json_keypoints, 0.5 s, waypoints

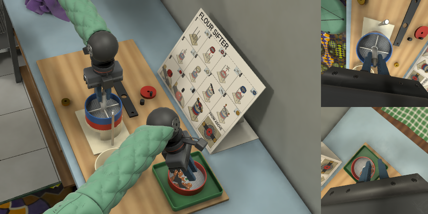R 958 -34 158, 46 -9 -88, -19 -98 0, 20. L 687 239 167, 0 0 -100, 91 41 0, 17. Base. Camera 779 -906 1369, 5 68 -73, 100 0 7
{"right": {"points": [902.2, -23.1, 263.6, 961.7, -14.3, 157.9, 954.1, -53.8, 157.9]}, "left": {"points": [686.6, 238.1, 286.6, 703.4, 246.1, 166.6, 669.9, 230.9, 166.6]}, "base": [0.0, 0.0, 0.000]}

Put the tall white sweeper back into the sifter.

{"right": {"points": [902.1, -23.3, 263.6, 961.7, -14.3, 157.9, 954.0, -53.9, 157.9]}, "left": {"points": [685.7, 238.2, 285.9, 711.2, 250.0, 166.0, 660.3, 227.1, 165.9]}}
